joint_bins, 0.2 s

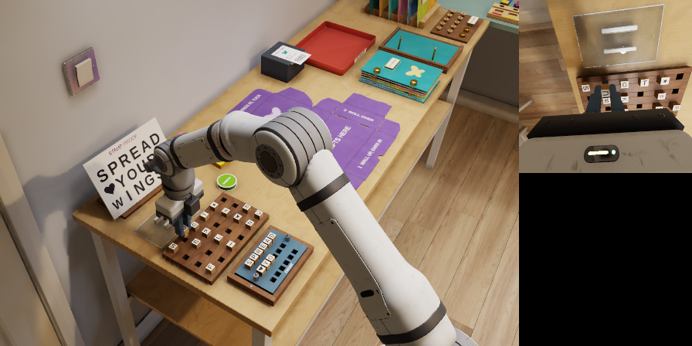R joints 13 47 83 0 49 -12, 673 -136 59, 1 0 -100, -2 -100 0, 15. Torso joints 478. Base. Camera 99 466 993, 38 -63 -68, -84 -54 2

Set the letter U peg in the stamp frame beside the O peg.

132 114 144 129 126 157 0 128 128 128 128
